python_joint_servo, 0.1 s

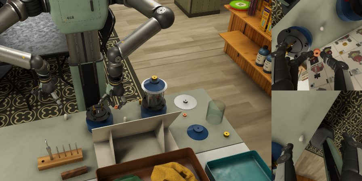R joints 73 56 -124 135 -58 -39 -56, 247 -241 115, 0 1 -100, -81 -58 -1, 126, tips 0 -78 144, 23 77 145, 0 76 145, -23 76 145. L joints 89 25 -114 105 -65 -6 41, 457 90 177, -1 -4 -100, 61 79 -4, 16, tips 0 18 145, 23 -84 142, 0 -16 146, -23 -85 142. Torso joints 903. Base. Camera 1524 -75 1146, -75 19 -63, 26 96 -2
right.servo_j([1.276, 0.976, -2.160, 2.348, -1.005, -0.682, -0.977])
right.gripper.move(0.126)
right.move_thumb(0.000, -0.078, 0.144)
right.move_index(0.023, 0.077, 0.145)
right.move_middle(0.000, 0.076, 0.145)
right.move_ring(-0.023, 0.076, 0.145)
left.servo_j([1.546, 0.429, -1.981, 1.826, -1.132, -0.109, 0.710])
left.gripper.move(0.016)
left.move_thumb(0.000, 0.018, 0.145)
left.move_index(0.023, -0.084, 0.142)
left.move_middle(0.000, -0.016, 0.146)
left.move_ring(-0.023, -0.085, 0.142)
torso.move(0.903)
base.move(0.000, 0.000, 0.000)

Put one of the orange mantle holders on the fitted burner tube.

right.servo_j([1.273, 0.975, -2.161, 2.345, -1.001, -0.683, -0.981])
right.move_middle(0.000, 0.077, 0.145)
right.move_ring(-0.023, 0.077, 0.145)
left.servo_j([1.575, 0.314, -1.948, 1.838, -1.172, -0.072, 0.668])
left.gripper.move(0.002)
left.move_thumb(0.000, 0.014, 0.143)
left.move_index(0.023, -0.085, 0.142)
left.move_middle(0.000, -0.010, 0.144)
torso.move(0.904)
